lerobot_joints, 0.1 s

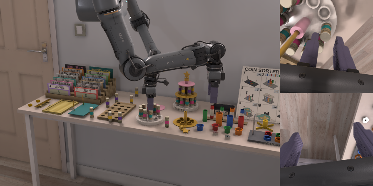R joints 13 -4 -21 89 6 -103 15, 483 -87 287, 0 0 -100, 0 100 0, 94. L joints 14 49 -77 103 -41 -52 -59, 190 235 107, -1 4 -100, 14 -99 -4, 29. Torso joints 785. Base. Camera 309 -1626 824, -9 94 -32, 100 9 -1
{"right_j1.pos": 13.4, "right_j2.pos": -3.8, "right_j3.pos": -21.3, "right_j4.pos": 88.7, "right_j5.pos": 6.2, "right_j6.pos": -102.7, "right_j7.pos": 15.5, "right_grip.pos": 100, "left_j1.pos": 14.1, "left_j2.pos": 49.3, "left_j3.pos": -76.7, "left_j4.pos": 102.5, "left_j5.pos": -40.7, "left_j6.pos": -51.6, "left_j7.pos": -58.6, "left_grip.pos": 31, "t1.pos": 785.3, "forward.pos": 0.0, "left.pos": 0.0, "turn_left.pos": 0.0}

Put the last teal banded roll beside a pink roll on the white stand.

{"right_j1.pos": 13.4, "right_j2.pos": -3.8, "right_j3.pos": -21.3, "right_j4.pos": 88.8, "right_j5.pos": 6.3, "right_j6.pos": -102.7, "right_j7.pos": 15.5, "right_grip.pos": 100, "left_j1.pos": 13.6, "left_j2.pos": 54.3, "left_j3.pos": -78.3, "left_j4.pos": 111.7, "left_j5.pos": -42.1, "left_j6.pos": -54.7, "left_j7.pos": -60.3, "left_grip.pos": 31, "t1.pos": 785.2, "forward.pos": 0.0, "left.pos": 0.0, "turn_left.pos": 0.0}
